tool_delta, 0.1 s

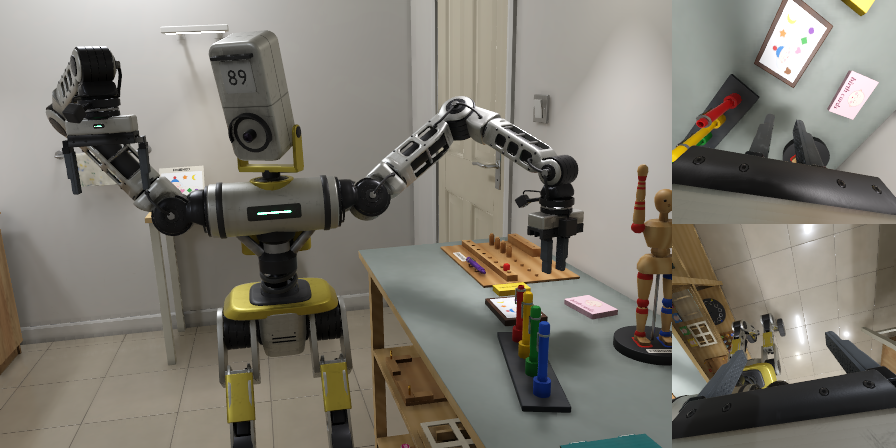R -414 162 1009, 0 100 0, -99 0 -13, 110. L 451 412 1167, 0 100 -1, 92 0 39, 28. Base. Camera 559, -1 24 97, 100 5 0

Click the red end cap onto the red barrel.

R500500500500500500500 L531544513499501500500 B500500500
